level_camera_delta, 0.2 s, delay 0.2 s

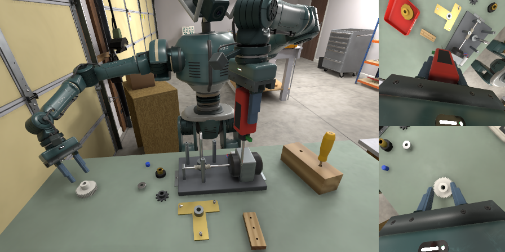R -411 447 497, 45 86 -25, -48 0 -88, 42. L 122 206 410, 0 100 -1, -28 1 96, 42. Base. Camera 526, -3 49 87, 100 6 0

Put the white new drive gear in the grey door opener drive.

R502500499500500500500 L502500498500500500490 B502500500
